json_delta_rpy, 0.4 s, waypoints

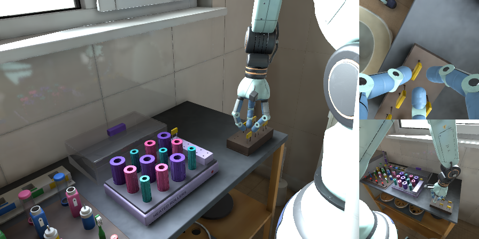R 319 -217 848, -4 16 -99, 100 4 -3, 21, tips 0 -19 146, 16 9 146, -16 9 146. Base. Camera -95 445 1272, 66 -60 -46, -69 -72 -5

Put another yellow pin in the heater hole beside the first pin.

{"arm": {"position": {"x": 0.0, "y": 0.1, "z": -21.7}, "rotation": {"roll": -0.7, "pitch": 0.3, "yaw": -0.1}, "grip": 0.08, "thumb": {"thumb_x": 0.0, "thumb_y": 4.0, "thumb_z": 0.0}, "index": {"index_x": -4.0, "index_y": -2.0, "index_z": 0.0}, "middle": {"middle_x": 4.0, "middle_y": -2.0, "middle_z": 0.0}}, "base": {"forward": -0.6, "left": 0.2, "turn_left": 0.0}}
